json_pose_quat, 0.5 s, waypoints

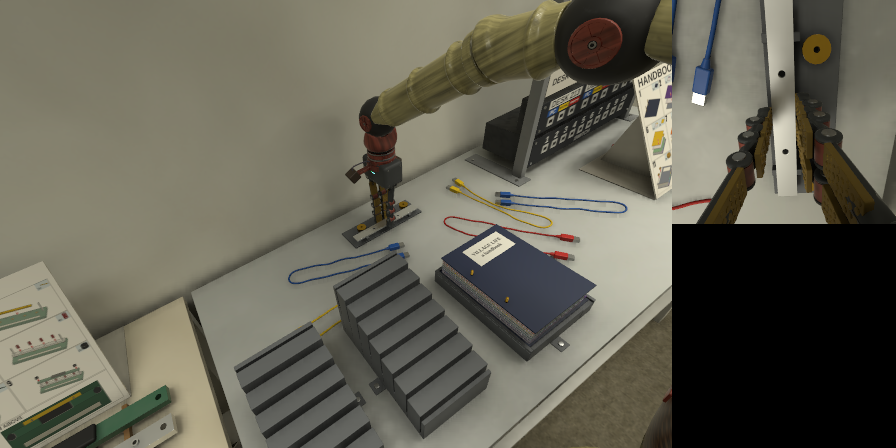R 806 60 36, -1 0 -100, 100 -7 -1, 22. Base. Camera 271 499 630, 67 -36 -65, -58 -80 -15
{"arm": {"position": [0.806, 0.060, 0.036], "rotation": [0.003, -0.732, -0.682, 0.002], "gripper": 0.022}, "base": [0.000, 0.000, 0.000]}

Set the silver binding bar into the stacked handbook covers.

{"arm": {"position": [0.806, 0.061, 0.049], "rotation": [0.004, -0.730, -0.683, 0.001], "gripper": 0.000}}
